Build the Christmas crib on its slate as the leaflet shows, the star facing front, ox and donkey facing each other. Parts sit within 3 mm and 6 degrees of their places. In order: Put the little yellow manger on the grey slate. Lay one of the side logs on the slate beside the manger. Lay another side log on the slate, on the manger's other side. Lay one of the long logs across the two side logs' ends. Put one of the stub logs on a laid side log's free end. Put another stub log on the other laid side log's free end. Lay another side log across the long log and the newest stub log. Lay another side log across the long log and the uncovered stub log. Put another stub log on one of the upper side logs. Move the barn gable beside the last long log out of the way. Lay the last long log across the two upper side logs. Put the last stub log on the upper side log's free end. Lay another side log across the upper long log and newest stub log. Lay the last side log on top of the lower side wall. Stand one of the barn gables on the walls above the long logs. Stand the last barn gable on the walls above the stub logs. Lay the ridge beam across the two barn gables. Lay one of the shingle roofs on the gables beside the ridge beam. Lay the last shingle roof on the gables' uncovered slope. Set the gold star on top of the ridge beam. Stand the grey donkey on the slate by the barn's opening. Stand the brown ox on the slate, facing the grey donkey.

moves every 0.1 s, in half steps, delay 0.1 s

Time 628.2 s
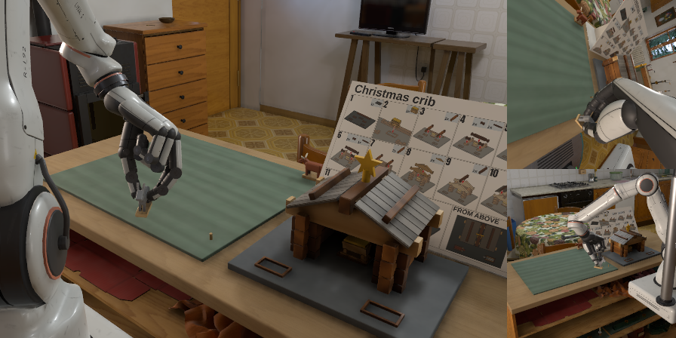C522 R452596458487591460599513497010t522552676i533584677m509582678r486560580l469559572e432480391

R559494445498538499500
R560494447498538499500
R560494447500538500500
R560494447499538502500
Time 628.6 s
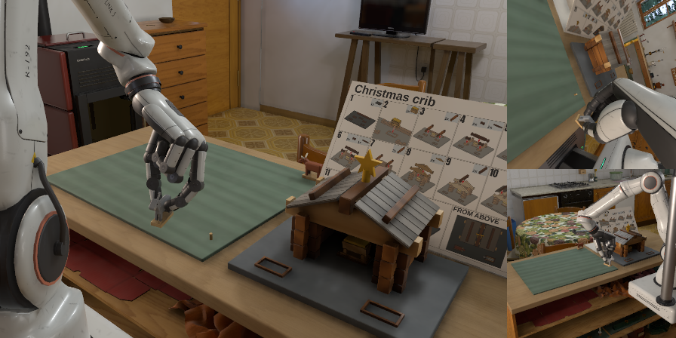C522 R463595447475591466594514469010t522552676i533584677m509582678r486560580l469559572e438478386

R560494447499538502500
R561496448500536500500
R561496450501536498500
R561498450500538500500
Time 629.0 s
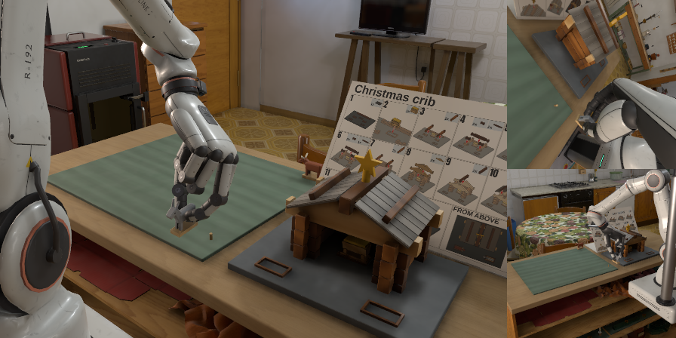C522 R475595436466591476581516444010t522552676i533584677m509582678r486560580l469559572e443476381

R561498450500538500500
R563498451500538500500
R560496452501536498500
R561498454501536498500
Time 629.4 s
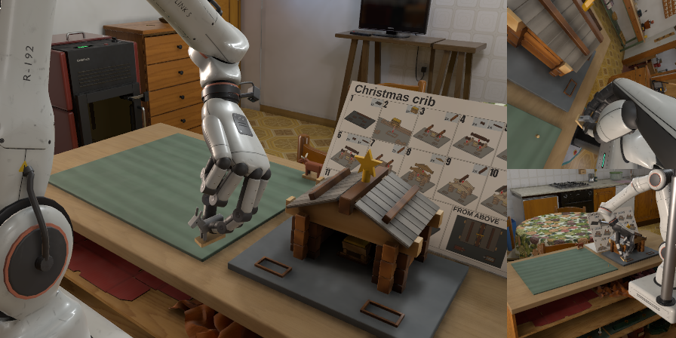C522 R488594426459591488562517423010t522552676i533584677m509582678r486560580l469559572e447476378

R561498454501536498500
R560500456501536498500
R560500456501536498500
R560500456501538498500
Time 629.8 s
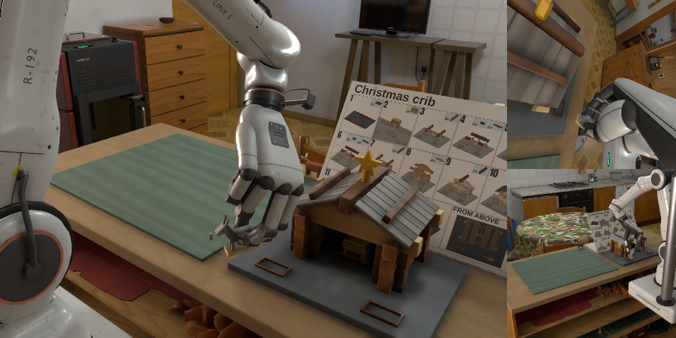C522 R500594417458591501538519409010t522552676i533584677m509582678r486560580l469559572e452476375

R561500459501538498500
R561500459501536498500
R560502461501536498500
R560502461501536498500
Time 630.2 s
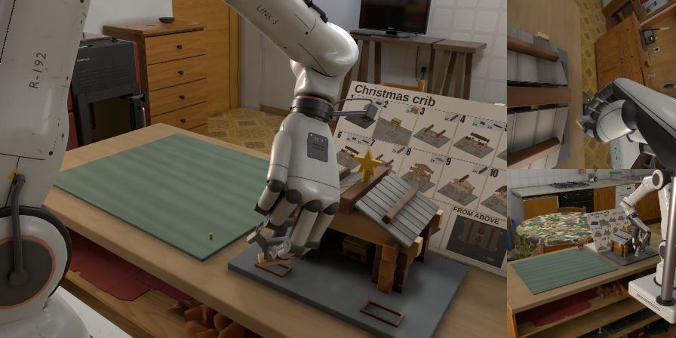C522 R514594409461591514511520403010t522552676i533584677m509582678r486560580l469559572e459478374

R560502461501536498500
R561504463501536498500
R561506465502538496500
R560506467502538496500
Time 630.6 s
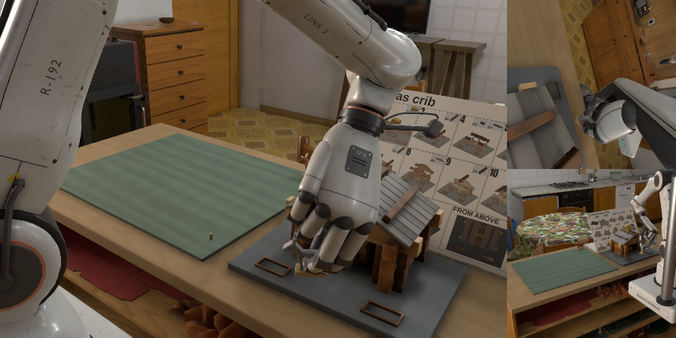C522 R528595402467591525484521404010t522552676i533584677m509582678r486560580l469559572e468480373

R560506467502536496500
R562508468502536496500
R562512468502538496500
R558518471502536496500
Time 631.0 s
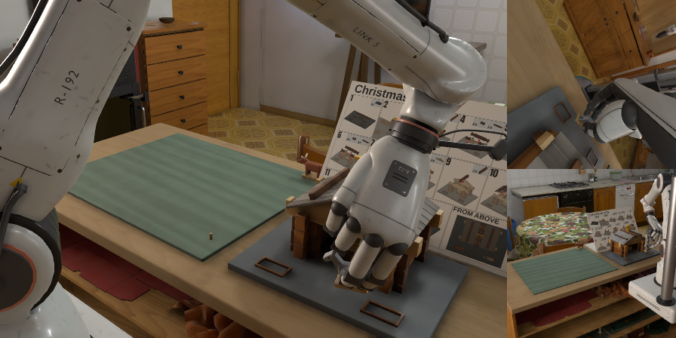C522 R542597396477591534458522412010t522552676i533584677m509582678r486560580l469559572e477484371

R551522476501532498500
R532520486501520498500
R511518494
Rt501509498i500497500m499494498r499501499
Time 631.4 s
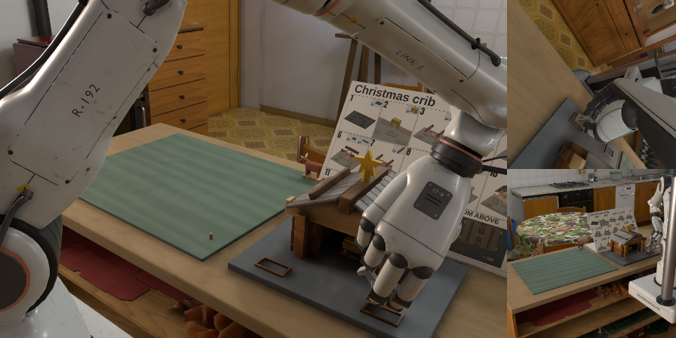C522 R552602392485591538441523422010t522552676i533584677m509582678r486560580l469559572e487489370

hold
R498498499
hold
hold
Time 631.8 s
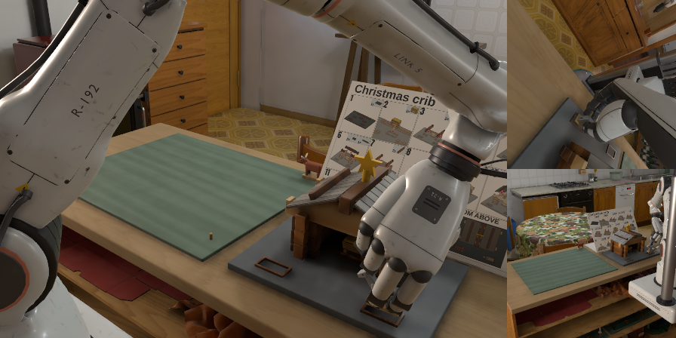C522 R551603392485591538442523422010t522552677i534584678m509582678r485561579l469559572e487490370

hold
hold
R496498500
hold
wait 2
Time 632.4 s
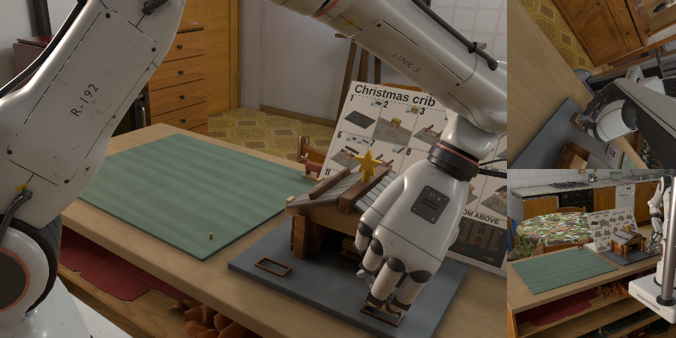C522 R551603392485591538442523422010t522552677i534584678m509582678r485561579l469559572e486489370

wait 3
R500498500498498499500
R499498502496494498500
R498498504496490498500
R499498502498490499500
R500502500
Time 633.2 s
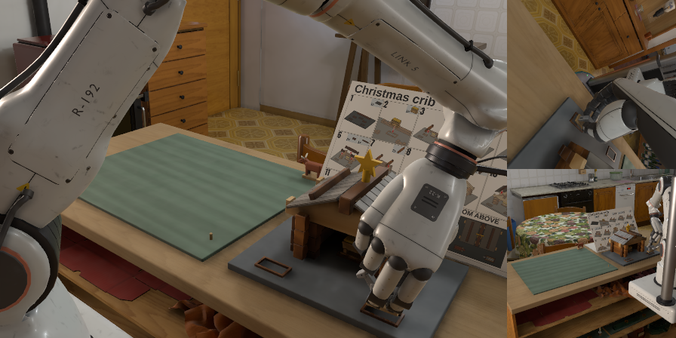C522 R551603392484592536445522419010t522552677i534584678m509582678r485561579l469559572e486489371

R500508500
R497510501
R498508499
R496504498
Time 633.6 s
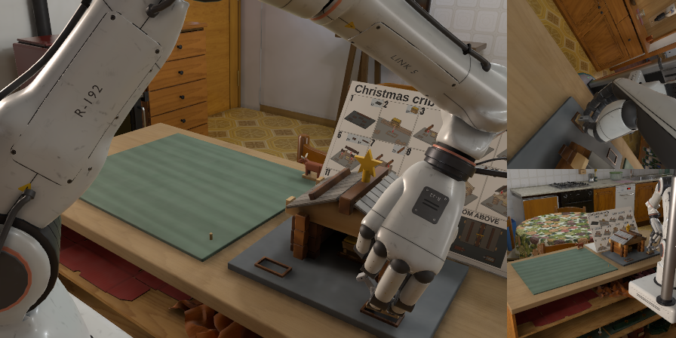C522 R551605392484592535447522418010t522552677i534584678m509582678r485561579l469559572e487490371

hold
R496498500497500501500
R496498500496500505500
R499502502494500513500
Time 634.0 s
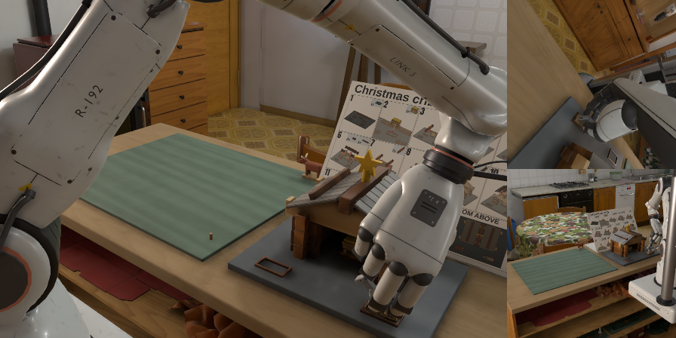C522 R551605392483592534447521418010t522552677i534584678m509582678r485561579l469559572e487490371

R507506505492500518500
R510508507489500521500
R508508506489500521500
R507506503494500513500
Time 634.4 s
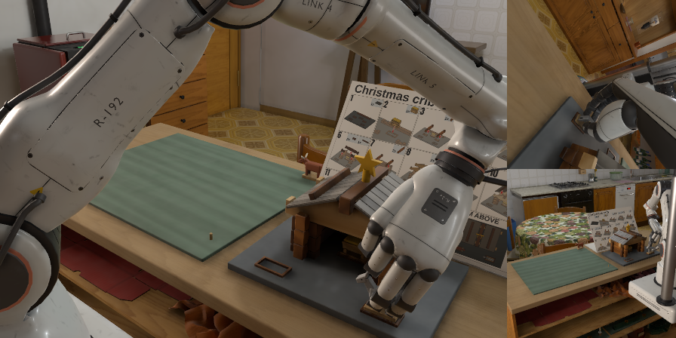C522 R552606393472592529445509417010t522552677i534584678m509582678r485561579l469559572e495498375

R504504502t500507498i499498499m500496498
R499502497t500502499i500499499m500499499
R499502497500500500500t500499500i500501500m500501500
Rt500499500m500502500
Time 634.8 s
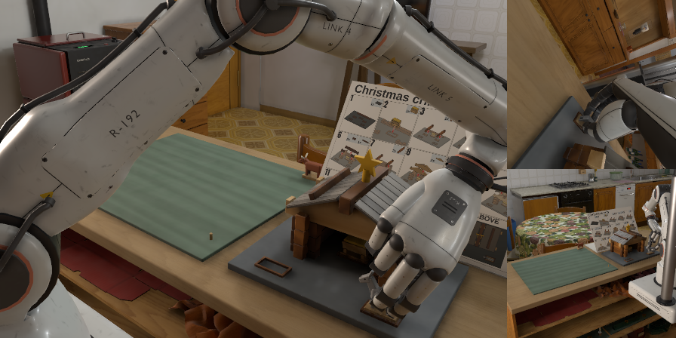C522 R553607393467591526445504417011t522551677i534584678m509582678r485561579l469559572e499502376

Rt500499500i500502500m500502500
Rt500498500i500503500m500503500
Rt500494500i500506500m500505500r500499502l500499502
Rt500493500m500506500
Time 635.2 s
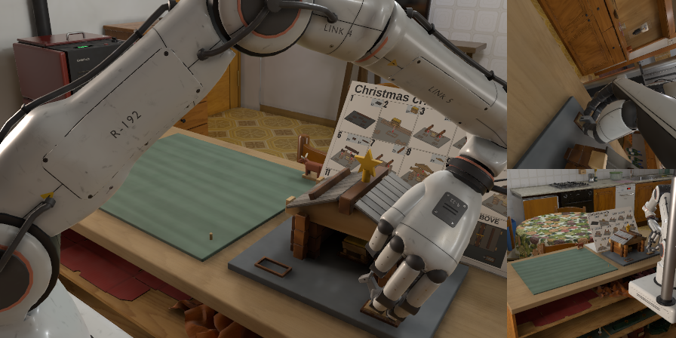C522 R553608393466590526445504417015t522549677i534586678m509585678r485561579l469559572e500503376

Ri500502500r500497508l501497507
Rr500498506l501499504
Rl502497505
Rr500500503l501498504
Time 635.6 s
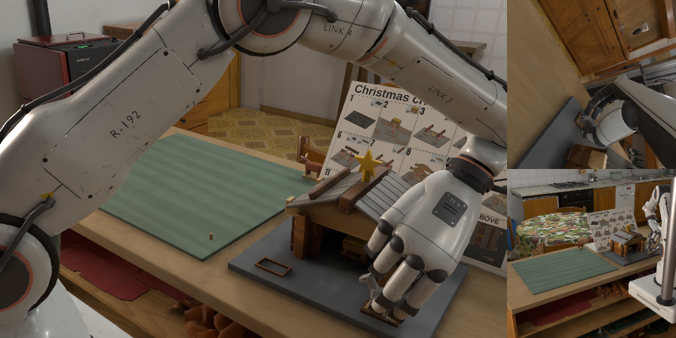C522 R553608393467591526445504417027t521543677i534591678m509591678r486558587l469556578e500503376

hold
Rr500500503l501500502
Rr500500503l501501502
R498496499r500500503
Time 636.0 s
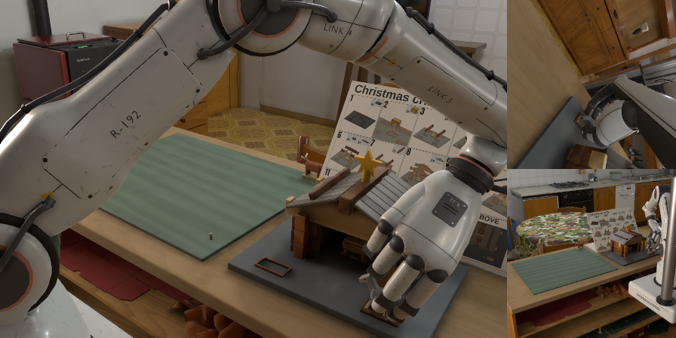C522 R553607393467591526445504417027t521542677i534591678m509591678r486558590l470554582e499503376

R498484499l500501502
R496470498r500499502
R496458498
R494452499
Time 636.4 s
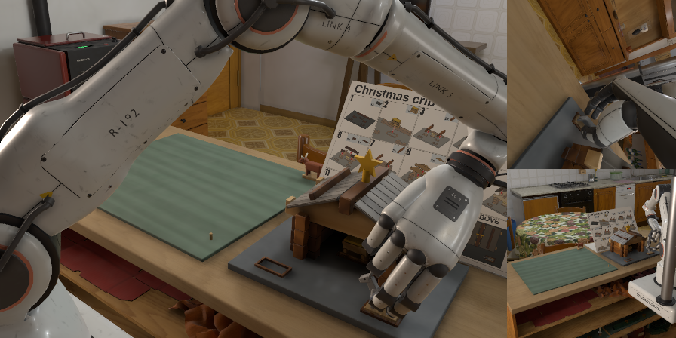C522 R553604393467591526445504417027t521542677i534591678m509591678r486557593l470556585e498501376

R484434506500494500500
R471420516500486500500
R458416532500476500500
R446426544497466501500
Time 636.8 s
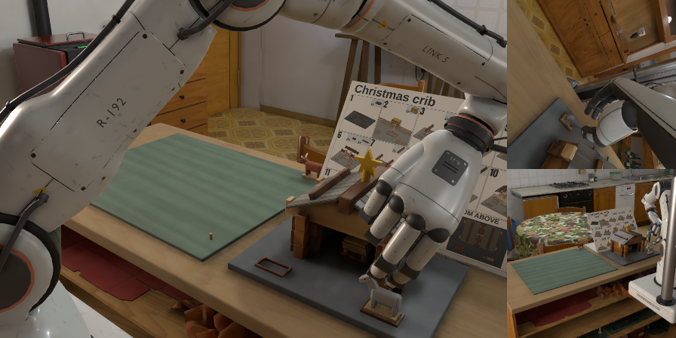C522 R550591394466591525449505414027t521542677i534591678m509591678r486557594l470556585e492496375

R441440551497462501500
R442450554497462501500
R445462553497462501500
R447468553497462501500
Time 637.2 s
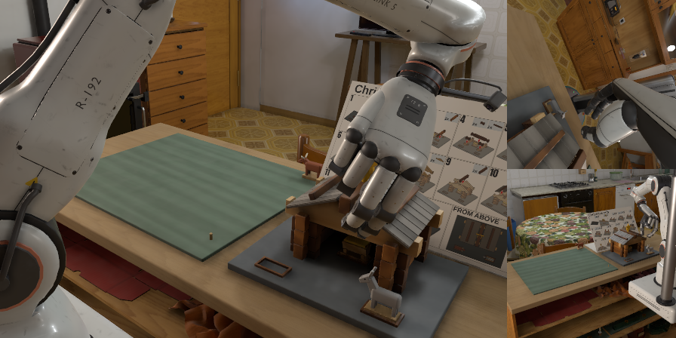C522 R539577404462591515473504404027t521542677i534590678m509591678r486557594l470556585e481488379

R451472553500464500500
R453474554500464500500
R456476553500462500500
R460478553500462500500
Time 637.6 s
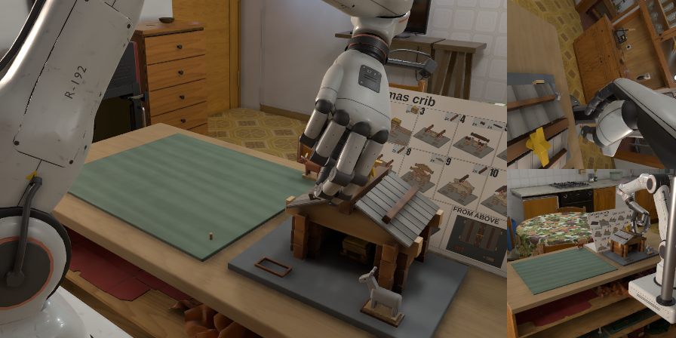C522 R530572414460592504497503400027t521542677i534590678m509591678r486557594l470556585e471485383

R464482554500464500500
R466486555501464498500
R468486554501464498500
R469486552503464499500
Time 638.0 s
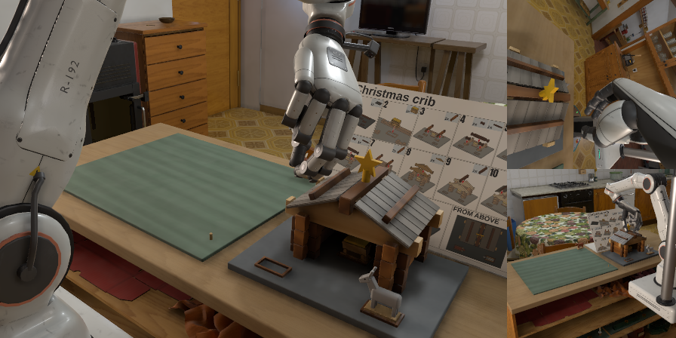C522 R521567427461592490529502404027t521542677i534590678m509591678r486557594l470556585e465484387

R473488554503464499500
R475490554503464499500
R477492553503464499500
R482492553503464499500
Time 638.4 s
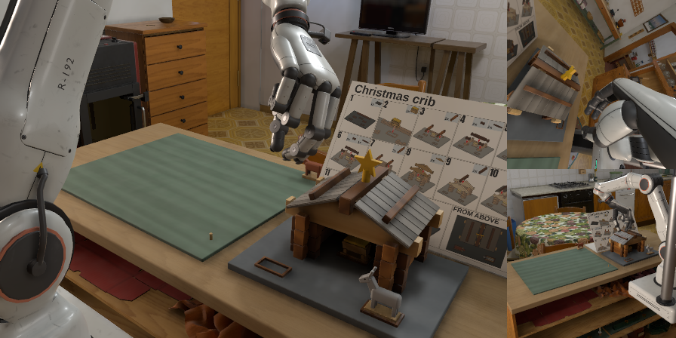C522 R515565439466592480555502416027t521542677i534590678m509591678r486557594l470556585e459484391

R483492554503464499500
R485494555503464499500
R488496554503462497500
R492498555503462497500
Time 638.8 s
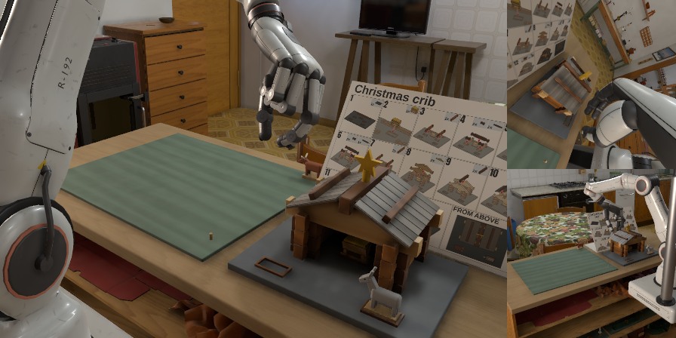C522 R512564450473592472576502435027t521542677i534590678m509591678r486557594l470556585e456484395

R494500554503464499500
R496500555504464500500
R501500555505464498500
R503502554505464498500
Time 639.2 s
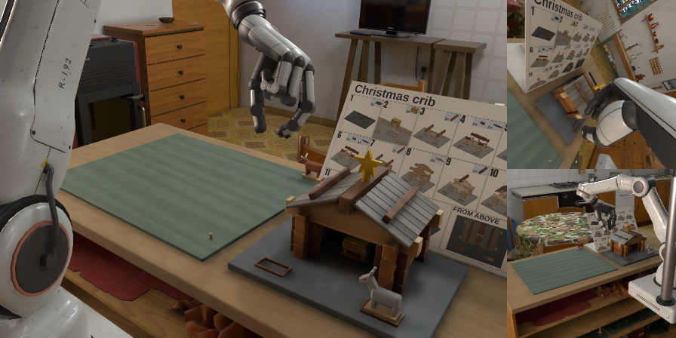C522 R511564463482592466591502459027t521542677i534590678m509591678r486557594l470556585e453486398

R505504554504464500500
R507504555504462500500
R512506553505462498500
R515508552505464498500
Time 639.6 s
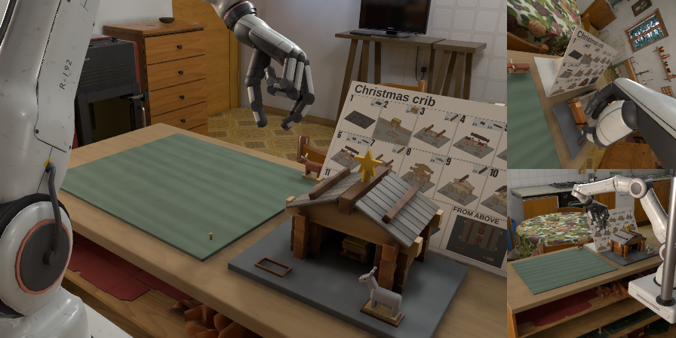C522 R513565475493593463599502486027t521542677i534590678m509591678r486557594l470556585e451487401

R518510555505464498500
R519512556507464499500
R522514555506462501500
R527514555506462501500
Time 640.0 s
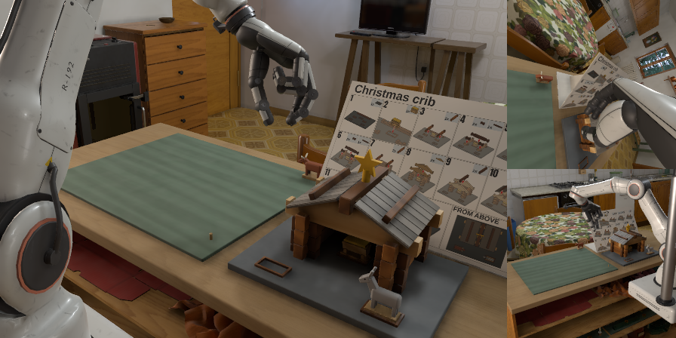C522 R517567488503593464599502513027t521542677i534590678m509591678r486557594l470556585e451489404

R531516555506464501500
R533518555507464499500
R535524554507464499500
R537528555506462501500
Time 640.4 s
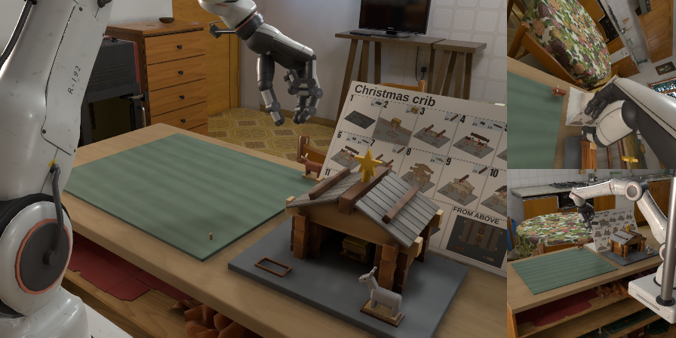C522 R523571501512594467591502541027t521542677i534590678m509591678r486557594l470556585e454492407

R542532555506462501500
R544538554506464501500
R547550553506464501500
R548562551506466501500
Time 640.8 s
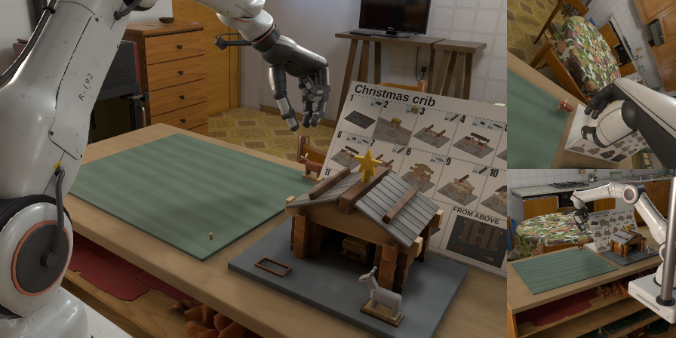C522 R532579514520594473576503565027t521542677i534590678m509591678r486557594l470556585e459497411

R541570541506472501500
R529570528506480501500
R519552512
R510532502
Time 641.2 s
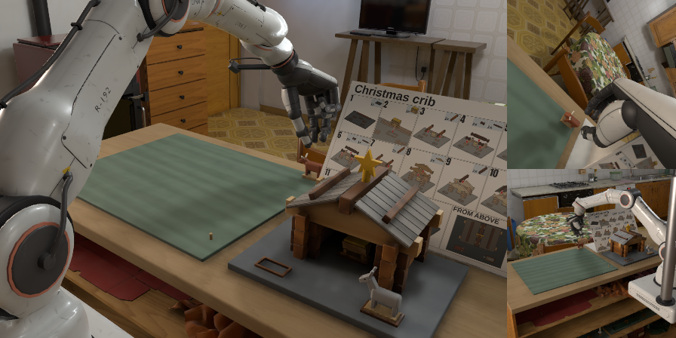C522 R540593524524595478561503579027t521542677i534590678m509591678r486557594l470556585e465505417

R503514497504500500500
hold
hold
hold
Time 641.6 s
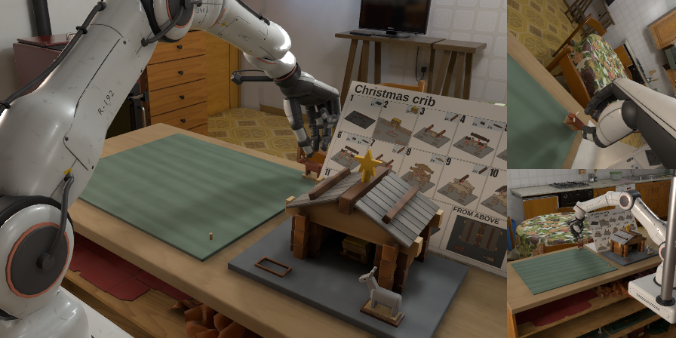C522 R541598524524595480560501580027t521542677i534590678m509591678r486557594l470556585e466506418

hold
R502498496
R502498494
R504498495
hold
